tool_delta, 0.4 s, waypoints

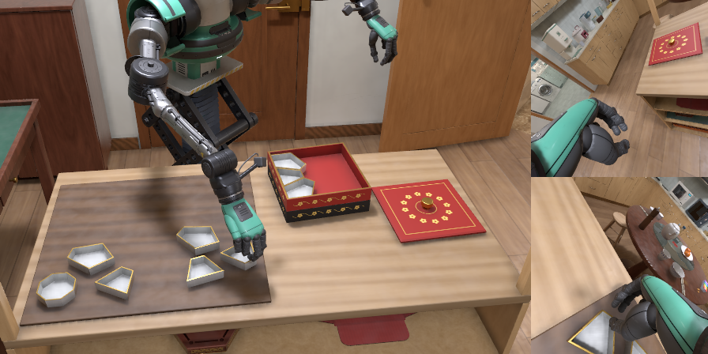R -38 897 949, -5 100 7, 60 9 -79, 14, tips 15 32 125, 24 61 126, 7 61 126, -10 40 66, -21 39 59. L 371 745 1677, 1 100 0, -78 0 62, 13, tips 15 -33 124, 24 -60 125, 7 -61 125, -10 -40 66, -22 -39 60. Base. Camera 965, 0 59 81, 100 0 0

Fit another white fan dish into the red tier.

R501503537500500501500t500499500i500500500m500501500r500500500l500500500 L500500500500500500499t500500500i500500500m500500500r500500500l501500500 B500500500
